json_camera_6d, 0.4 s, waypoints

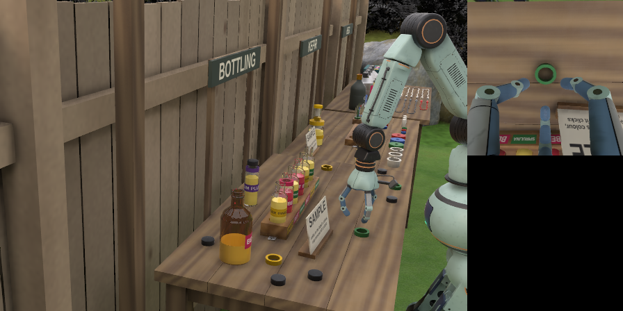R 396 184 1746, -4 95 30, -76 16 -62, 58, tips 0 -37 146, 32 18 147, -32 19 146. Base. Camera 743, 4 -95 -30
{"arm": {"position": [0.396, 0.184, 1.746], "rotation": [0.644, 0.251, -0.723, -0.764, 0.160, -0.625], "gripper": 0.058, "thumb": [0.000, -0.037, 0.146], "index": [0.032, 0.018, 0.147], "middle": [-0.032, 0.019, 0.146]}, "base": [0.000, 0.000, 0.000]}

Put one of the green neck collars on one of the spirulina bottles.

{"arm": {"position": [0.408, 0.198, 1.748], "rotation": [0.644, 0.248, -0.724, -0.764, 0.160, -0.625], "gripper": 0.058, "thumb": [0.000, -0.037, 0.146], "index": [0.032, 0.018, 0.147], "middle": [-0.033, 0.018, 0.146]}, "base": [0.000, 0.000, 0.000]}
